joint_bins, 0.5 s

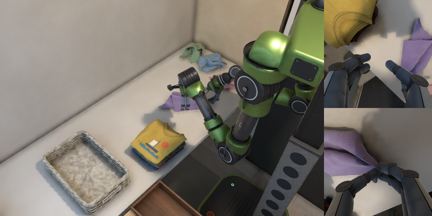R joints -1 -20 115 40 -55 128, 429 -133 858, 19 17 -97, -73 -63 -26, 0, tips 0 -7 142, 12 8 144, -12 7 144. L joints -14 -3 128 21 -91 152, 440 88 997, 0 0 -100, 66 -75 0, 30, tips 0 24 146, 12 -23 147, -12 -23 147. Torso joints 687. Base. Camera -140 978 2050, 44 -54 -72, -77 -64 1

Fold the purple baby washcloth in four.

130 126 127 131 129 124 0 128 128 128 128 128 128 128 128 128 127 128 127 128 129 128 60 128 128 128 128 128 128 128 128 128 128 128 128 128
